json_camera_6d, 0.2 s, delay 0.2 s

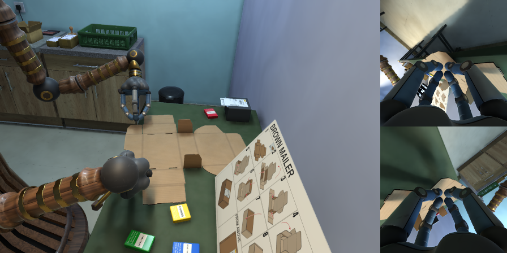R -192 157 831, -14 19 97, -5 -98 18, 14, tips 0 -18 180, 16 0 179, 0 16 179, -16 0 179. L -241 -45 1128, 5 98 -20, -14 20 97, 13, tips 0 17 180, 16 0 178, 0 -15 179, -16 0 179. Base. Camera 1453, 6 -83 -55
{"right": {"position": [-0.192, 0.157, 0.831], "rotation": [-0.989, 0.021, -0.144, -0.047, -0.982, 0.180], "gripper": 0.014, "thumb": [0.000, -0.018, 0.180], "index": [0.016, 0.000, 0.179], "middle": [0.000, 0.016, 0.179], "ring": [-0.016, 0.000, 0.179]}, "left": {"position": [-0.241, -0.045, 1.128], "rotation": [-0.989, 0.021, -0.148, -0.140, 0.202, 0.969], "gripper": 0.013, "thumb": [0.000, 0.017, 0.180], "index": [0.016, 0.000, 0.178], "middle": [0.000, -0.015, 0.179], "ring": [-0.016, 0.000, 0.179]}, "base": [0.000, 0.000, 0.000]}

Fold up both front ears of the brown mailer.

{"right": {"position": [-0.193, 0.181, 0.840], "rotation": [-0.989, 0.020, -0.144, -0.044, -0.984, 0.172], "gripper": 0.012, "thumb": [0.000, -0.016, 0.179], "index": [0.016, 0.000, 0.179], "middle": [0.000, 0.016, 0.179], "ring": [-0.016, 0.000, 0.179]}, "left": {"position": [-0.243, -0.027, 1.148], "rotation": [-0.989, 0.021, -0.148, -0.141, 0.210, 0.967], "gripper": 0.011, "thumb": [0.000, 0.015, 0.178], "index": [0.016, 0.000, 0.178], "middle": [0.000, -0.016, 0.179], "ring": [-0.016, 0.000, 0.179]}, "base": [0.000, 0.000, 0.000]}
